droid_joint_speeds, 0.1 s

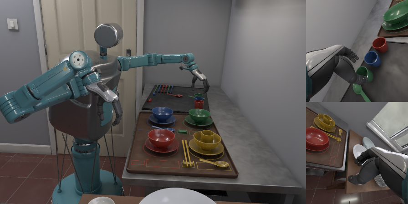R joints 121 116 -63 136 91 -94 38, 331 -466 202, 0 0 -100, 94 -34 0, 48, tips 15 15 124, 21 78 126, 4 78 125. L joints 107 56 -83 81 90 -61 0, 661 329 106, 1 0 -100, -91 42 -1, 64, tips 15 -7 124, 21 -87 126, 5 -86 125. Torso joints 158. Base. Camera 609 -1213 553, -15 93 -34, 98 17 3

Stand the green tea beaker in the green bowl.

[0.00, 0.00, 0.00, 0.00, 0.00, 0.00, 0.00, 0.50, 0.000, 0.000, 0.000, 0.000, 0.000, 0.000, 0.000, 0.000, 0.000, -0.02, 0.00, 0.01, -0.04, -0.03, 0.02, 0.05, 0.33, 0.000, 0.000, 0.000, 0.000, 0.000, 0.000, 0.000, 0.000, 0.000, 0.000, 0.000, 0.000, 0.00]
